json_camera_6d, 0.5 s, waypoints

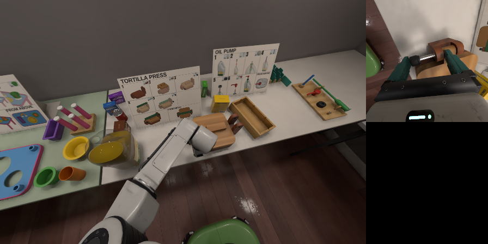R 58 118 633, -6 26 97, -23 -94 24, 88. Base. Camera 680, 0 -49 -87
{"arm": {"position": [0.058, 0.118, 0.633], "rotation": [-0.972, 0.205, -0.113, -0.226, -0.945, 0.237], "gripper": 0.088}, "base": [0.000, 0.000, 0.000]}

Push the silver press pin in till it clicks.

{"arm": {"position": [0.055, 0.109, 0.635], "rotation": [-0.972, 0.205, -0.113, -0.227, -0.945, 0.235], "gripper": 0.061}, "base": [0.001, 0.001, 0.000]}
